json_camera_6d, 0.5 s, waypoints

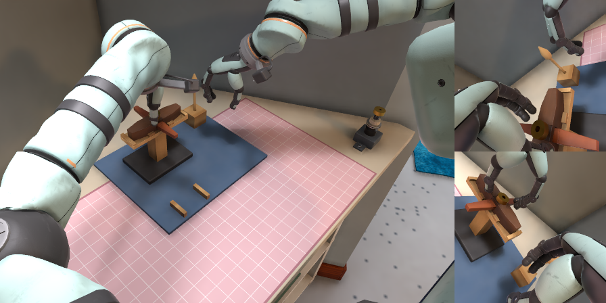R -10 -104 726, -7 72 69, -89 -37 29, 36, tips 13 15 104, 20 64 105, 6 64 105. L -138 -76 684, -8 71 70, 13 71 -69, 41, tips 13 -12 104, 18 -66 105, 4 -66 105. Camera 566, 7 -72 -69
{"right": {"position": [-0.010, -0.104, 0.726], "rotation": [-0.458, 0.590, -0.665, -0.886, -0.365, 0.286], "gripper": 0.036, "thumb": [0.013, 0.015, 0.104], "index": [0.020, 0.064, 0.105], "middle": [0.006, 0.064, 0.105]}, "left": {"position": [-0.138, -0.076, 0.684], "rotation": [0.988, -0.030, 0.148, 0.126, 0.708, -0.695], "gripper": 0.041, "thumb": [0.013, -0.012, 0.104], "index": [0.018, -0.066, 0.105], "middle": [0.004, -0.066, 0.105]}}

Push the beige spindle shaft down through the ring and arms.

{"right": {"position": [-0.020, -0.136, 0.718], "rotation": [-0.481, 0.585, -0.653, -0.874, -0.380, 0.303], "gripper": 0.036, "thumb": [0.013, 0.015, 0.105], "index": [0.020, 0.064, 0.105], "middle": [0.006, 0.064, 0.105]}, "left": {"position": [-0.149, -0.062, 0.637], "rotation": [0.995, 0.028, 0.091, 0.045, 0.708, -0.705], "gripper": 0.041, "thumb": [0.013, -0.013, 0.104], "index": [0.018, -0.067, 0.105], "middle": [0.004, -0.066, 0.105]}}
